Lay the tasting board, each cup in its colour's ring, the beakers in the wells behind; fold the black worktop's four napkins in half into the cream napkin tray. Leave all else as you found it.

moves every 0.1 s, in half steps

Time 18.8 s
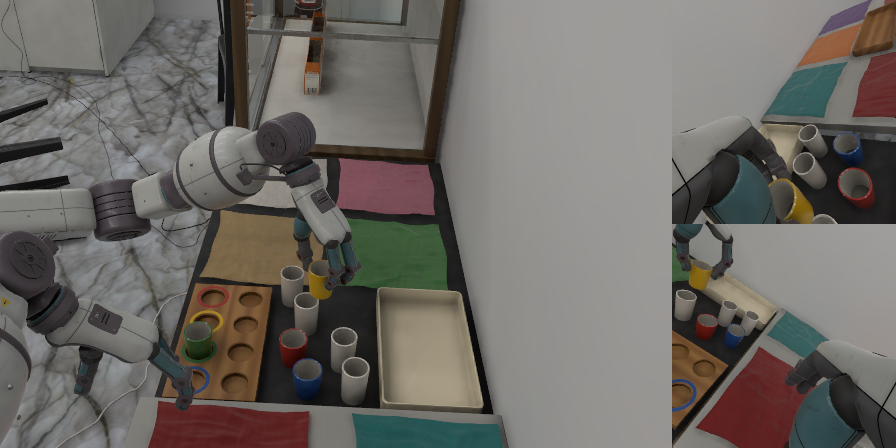C535 R437681400499600500600501497119t521486652i530630654m506630655e399641287 L499688478501600501426500568042t522474653i530412654m506412655e396694528

L410502498498482500500e442530558
L410502498498482502500
L408500499498482502500
L408500497498482502500
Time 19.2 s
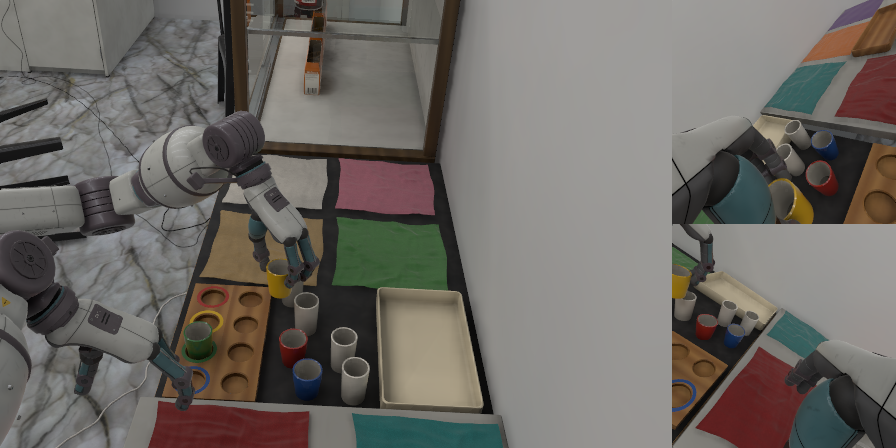C535 R437681400499600500600501497119t521486652i530630654m506630655e399641287 L480688477501600500418501557042t522474653i530412654m506412655e383700540

L410502497500482502500
L410502498500482502500
L410502498498482502500
L410502498498482502500
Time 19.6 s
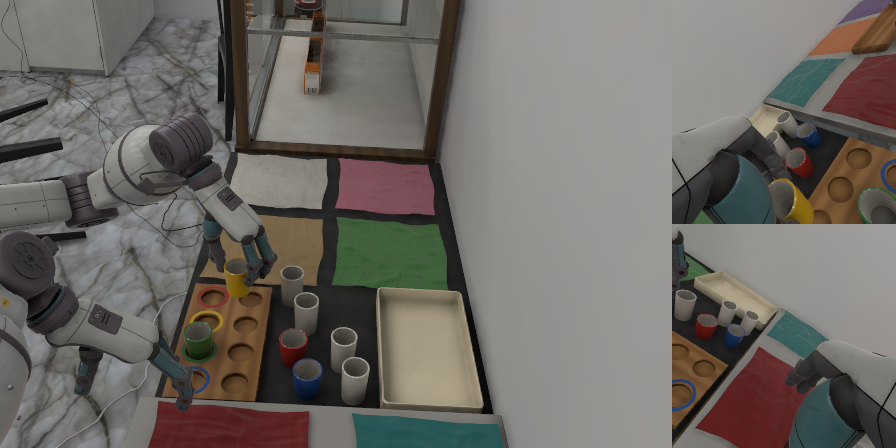C535 R437681400499600500600501497119t521486652i530630654m506630655e399641287 L461689477501600500411501545042t522474653i530412654m506412655e371702549

L416514497498482502500
L428530497500484502500
L451552499
L476566500
